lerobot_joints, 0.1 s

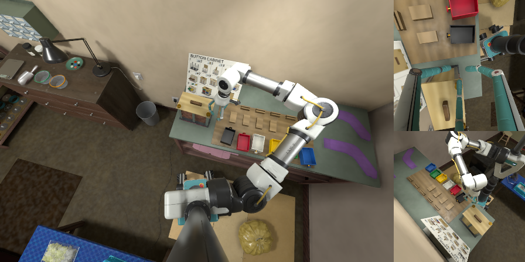R joints 125 47 -120 101 -66 82 104, 494 -173 218, -8 4 -100, -53 85 8, 41, tips 0 -31 200, 21 12 200, -22 12 200. Torso joints 330. Base. Camera 97 -10 1031, 35 -3 -94, -9 -100 0
{"j1.pos": 125.0, "j2.pos": 47.1, "j3.pos": -120.3, "j4.pos": 101.3, "j5.pos": -65.7, "j6.pos": 81.6, "j7.pos": 104.0, "grip.pos": 23, "thumb_x.pos": 0.0, "thumb_y.pos": -31.3, "thumb_z.pos": 199.6, "index_x.pos": 21.2, "index_y.pos": 12.1, "index_z.pos": 199.5, "middle_x.pos": -21.5, "middle_y.pos": 12.3, "middle_z.pos": 199.8, "t1.pos": 329.9, "forward.pos": 0.0, "left.pos": 0.0, "turn_left.pos": 0.0}

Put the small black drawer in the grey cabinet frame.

{"j1.pos": 119.1, "j2.pos": 55.3, "j3.pos": -121.9, "j4.pos": 99.9, "j5.pos": -66.9, "j6.pos": 82.2, "j7.pos": 79.1, "grip.pos": 23, "thumb_x.pos": 0.0, "thumb_y.pos": -31.6, "thumb_z.pos": 199.8, "index_x.pos": 21.2, "index_y.pos": 12.0, "index_z.pos": 199.5, "middle_x.pos": -21.5, "middle_y.pos": 12.1, "middle_z.pos": 199.7, "t1.pos": 330.1, "forward.pos": -0.1, "left.pos": -0.1, "turn_left.pos": 0.0}
